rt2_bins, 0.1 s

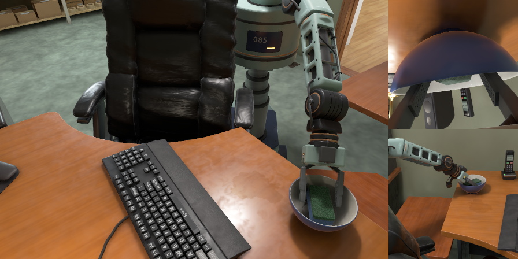R 929 128 52, 73 -2 -68, 3 100 0, 68. Camera 1402 -78 624, -77 -14 -63, -16 99 -3

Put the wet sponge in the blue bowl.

0 128 128 128 128 127 128 28
